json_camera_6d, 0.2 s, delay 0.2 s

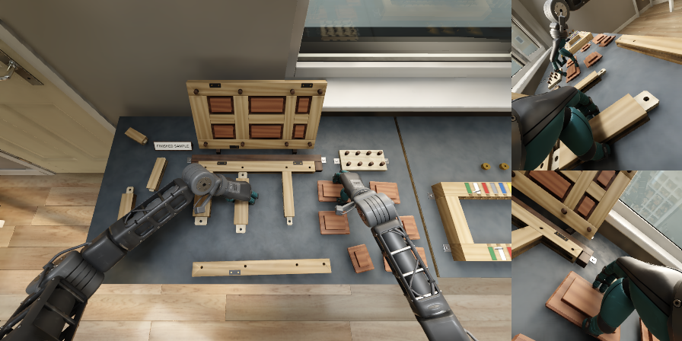R 296 69 782, 0 34 94, 3 -94 34, 56, tips 15 11 124, 24 82 125, 6 82 125, -10 40 66. L -50 107 780, 3 35 94, -100 0 3, 44, tips 15 -17 124, 24 -76 126, 7 -76 125, -10 -43 56. Base. Head 0 69. Camera 785, 0 -36 -93
{"right": {"position": [0.296, 0.069, 0.782], "rotation": [-1.000, -0.025, 0.009, 0.027, -0.940, 0.340], "gripper": 0.056, "thumb": [0.015, 0.011, 0.124], "index": [0.024, 0.082, 0.125], "middle": [0.006, 0.082, 0.125], "ring": [-0.010, 0.040, 0.066]}, "left": {"position": [-0.050, 0.107, 0.780], "rotation": [-0.015, 0.935, -0.353, -0.999, -0.004, 0.032], "gripper": 0.044, "thumb": [0.015, -0.017, 0.124], "index": [0.024, -0.076, 0.126], "middle": [0.007, -0.076, 0.125], "ring": [-0.010, -0.043, 0.056]}, "base": [0.000, 0.000, 0.000], "head": [-0.001, 1.200]}

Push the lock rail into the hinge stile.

{"right": {"position": [0.296, 0.070, 0.783], "rotation": [-1.000, -0.026, 0.008, 0.027, -0.939, 0.342], "gripper": 0.055, "thumb": [0.015, 0.012, 0.124], "index": [0.024, 0.082, 0.125], "middle": [0.007, 0.082, 0.125], "ring": [-0.010, 0.040, 0.067]}, "left": {"position": [-0.050, 0.130, 0.771], "rotation": [-0.015, 0.936, -0.353, -1.000, -0.007, 0.025], "gripper": 0.057, "thumb": [0.014, -0.011, 0.124], "index": [0.024, -0.082, 0.126], "middle": [0.007, -0.083, 0.125], "ring": [-0.010, -0.040, 0.064]}, "base": [0.000, 0.000, 0.000], "head": [0.000, 1.200]}
